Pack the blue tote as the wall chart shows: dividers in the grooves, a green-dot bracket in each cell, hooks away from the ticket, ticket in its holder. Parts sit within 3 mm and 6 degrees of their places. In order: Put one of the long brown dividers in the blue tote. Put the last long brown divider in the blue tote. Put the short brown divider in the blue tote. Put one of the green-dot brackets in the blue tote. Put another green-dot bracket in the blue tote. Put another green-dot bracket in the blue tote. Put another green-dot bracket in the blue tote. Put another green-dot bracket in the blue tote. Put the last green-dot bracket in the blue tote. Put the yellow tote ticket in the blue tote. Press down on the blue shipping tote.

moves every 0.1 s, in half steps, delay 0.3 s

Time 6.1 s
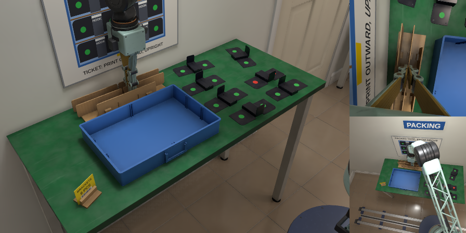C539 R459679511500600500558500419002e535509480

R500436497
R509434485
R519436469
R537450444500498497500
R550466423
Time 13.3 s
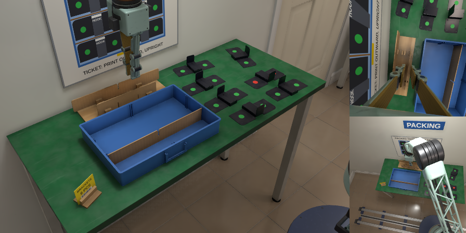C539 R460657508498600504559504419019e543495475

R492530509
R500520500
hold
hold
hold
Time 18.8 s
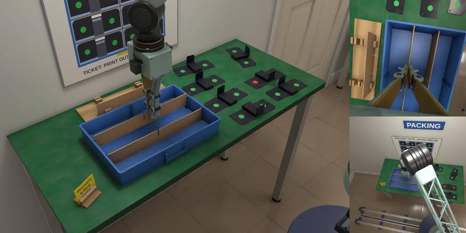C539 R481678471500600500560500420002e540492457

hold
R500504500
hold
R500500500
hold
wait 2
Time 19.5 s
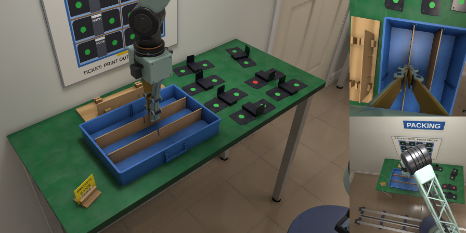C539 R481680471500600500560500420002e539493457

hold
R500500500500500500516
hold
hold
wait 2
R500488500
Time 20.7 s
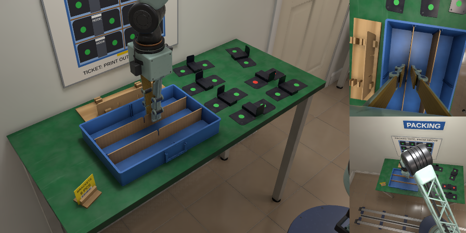C539 R481674471500600500560501420022e542489457

R444450561499502498500
R433472573
R427494581
R427510581502502499500
R436522570501504502500
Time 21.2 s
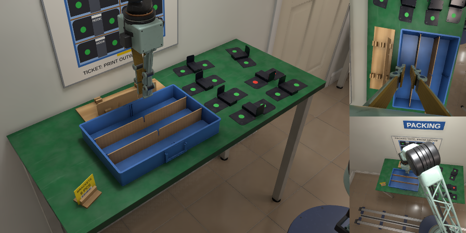C539 R471657482500600500560500420019e547485461

R451536553
R471540531
R487536513
R497524503
hold
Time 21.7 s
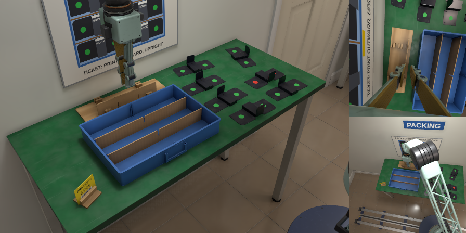C539 R457663498501600498558498419019e539499471

hold
hold
R500504500
R500518500
R501536502
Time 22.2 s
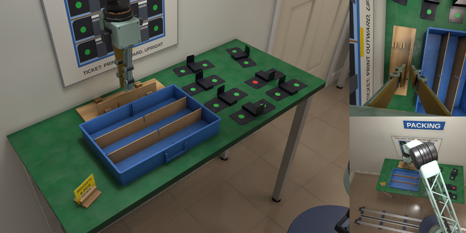C539 R457666498500600500558500419019e538500471

R501550502
R501554502
R500544500
R500530500
R502514499
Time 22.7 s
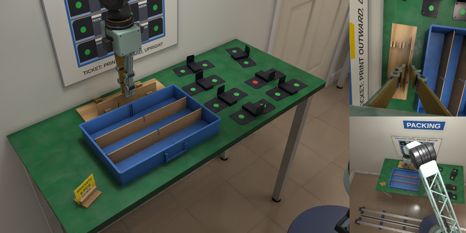C539 R457675499500600500558500419019e534505472

hold
hold
R498498501500500500481
hold
R500500500
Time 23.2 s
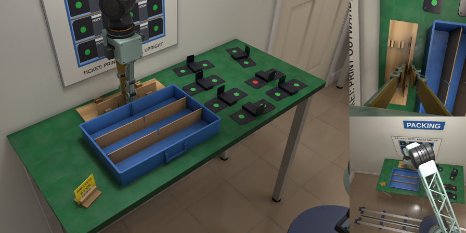C539 R457679498500600500558500419019e533508473

hold
hold
hold
hold
hold
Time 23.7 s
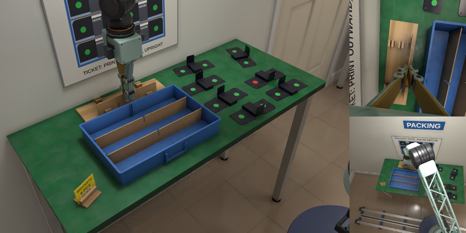C539 R457679498500600500558500419002e533508473

R500480500
R500458500
R500438500
R500436497502498499500
R507432486500484497500
R516434472500468497500
R526450456499450498500
R534468444499436498500
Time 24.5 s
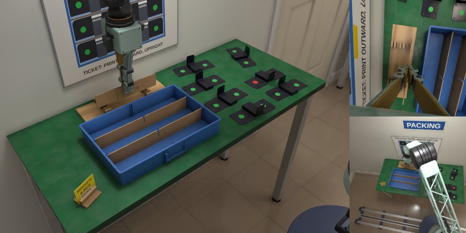C539 R457667498499600500560501420002e539498470

R537484438499430498500
R538490436500430497500
R536496437499430496500
R536498437497428497500
R537500438497428497500
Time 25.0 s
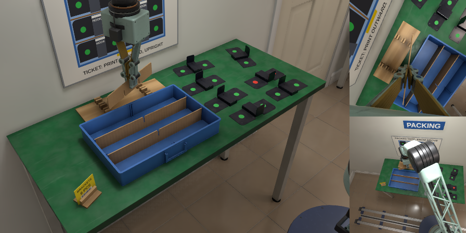C539 R465657485499600501592502460002e545486461

R537504438499430498500
R536508437499430498500
R537514438497430497500
R531524446497440497500
R524530460499454498500
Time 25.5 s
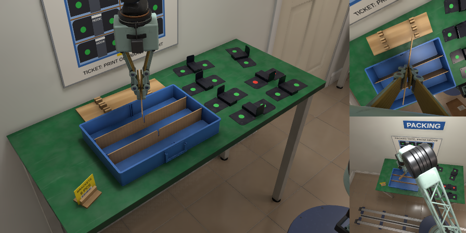C539 R474657468499600501597501523002e548480451

R512534477499474498500
R506528492
R500516500
hold
R500500500
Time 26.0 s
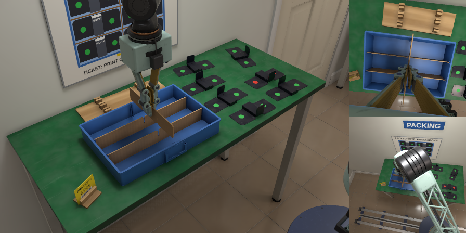C539 R480663458500600501579500561002e546482446

hold
hold
hold
R498506501
R497514500
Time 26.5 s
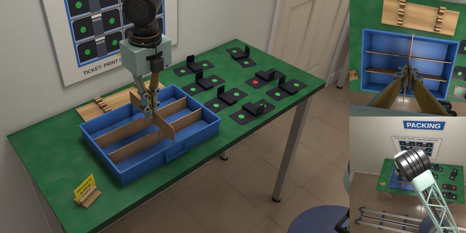C539 R480665458500600500580500560002e545483447

R497520500
R499518498
R500520500
R500526500
R500530500
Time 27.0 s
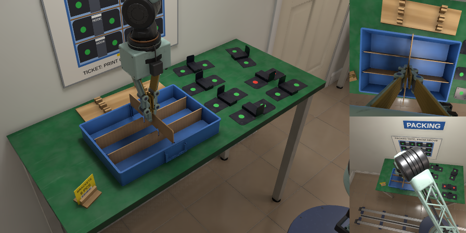C539 R479668458501600500580500560002e543485447

R500532500
R500532500
R500532500
R500526500
R500518500
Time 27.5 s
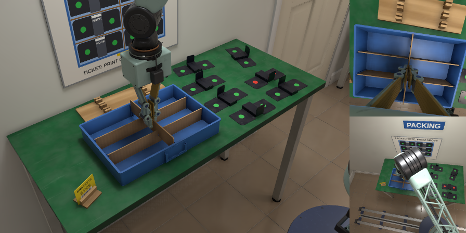C539 R480676458500600500580500560002e539490448

R500510500
hold
hold
R500502500500500500516
hold
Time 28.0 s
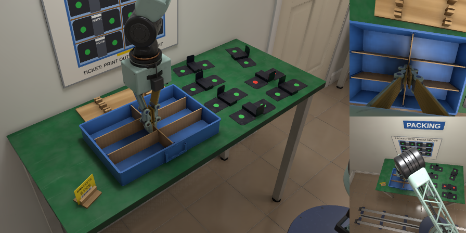C539 R480680458500600500580500560002e537493448

hold
hold
R500496500
R500476500
R501454502500500500538
R512430508
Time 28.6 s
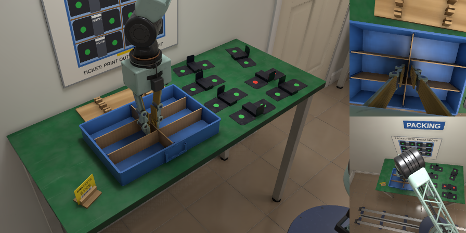C539 R480680458500600500580500560022e537493448

R525422518
R552434538500498500500
R577458556
R591480567
R593488569
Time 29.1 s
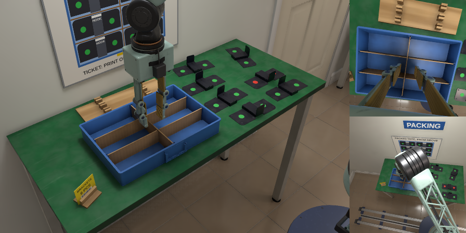C539 R483665460499600500580501561060e548480449

R594494570500498497500
R597498571
R595498569
R595500569
R594504570502498496500
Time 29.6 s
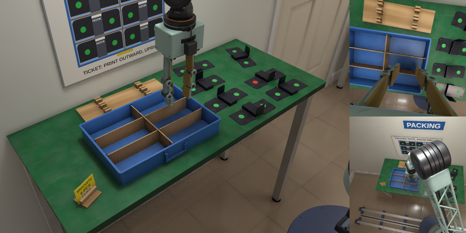C539 R507661477498600500579502562060e561471462

R594506570
R594512568
R592520564
R578528557
R560536544502498496500
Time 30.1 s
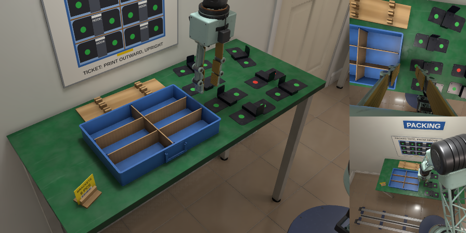C539 R531661494498600499578502563060e572467477

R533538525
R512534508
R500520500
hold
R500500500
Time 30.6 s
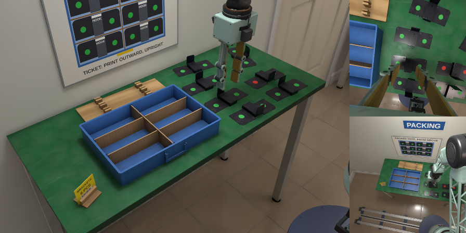C539 R547669505499600499577502563060e574471489

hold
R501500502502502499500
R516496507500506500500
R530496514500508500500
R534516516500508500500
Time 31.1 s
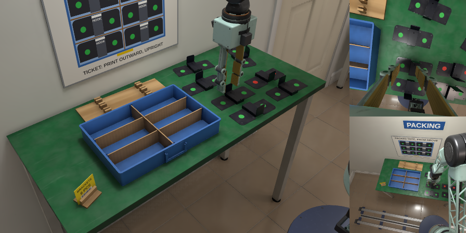C539 R547671505500600500577500563060e572472489

R523540509
R509558505
R504554502
R500544500
R500532500
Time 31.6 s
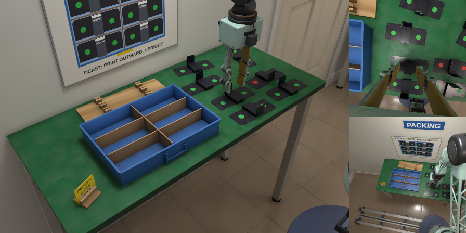C539 R553676508500600500581500559060e571477495

R500514500
hold
hold
R500502500500500500460
hold
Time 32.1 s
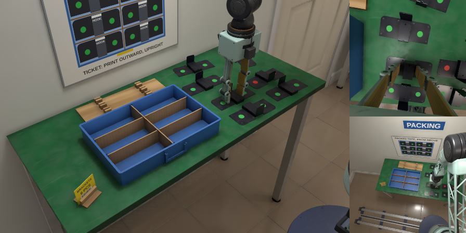C539 R553684508500600500581500559060e567482498

hold
hold
hold
hold
hold
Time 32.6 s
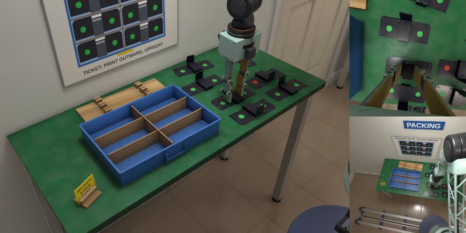C539 R553684508500600500581500559036e567483498

hold
R500478500
R500452500
R497424497
R488416495
R461424480
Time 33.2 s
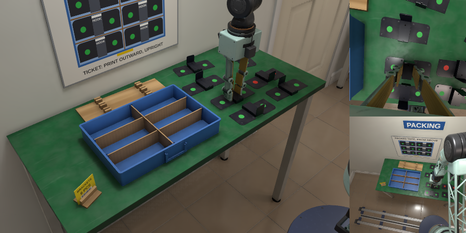C539 R553680508500600500581500559036e570479496

R428440466
R404460455
R397474450
R394484450
R393490448
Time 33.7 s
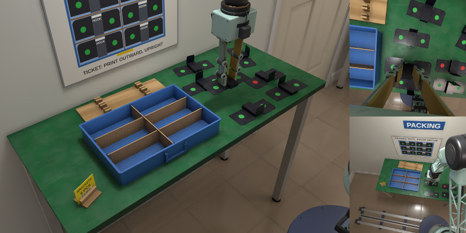C539 R540662502501600501581499559036e575467481

R393494448
R393498448
R394498447
R394500447498498504500
R394502447
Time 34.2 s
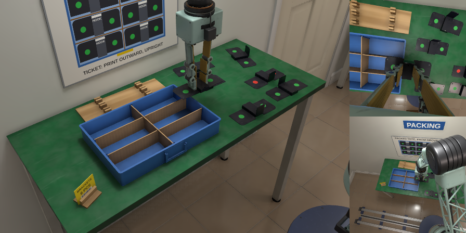C539 R513659490502600501581498559036e564471468

R393504448
R394504447
R394504450
R393506448
R394508450
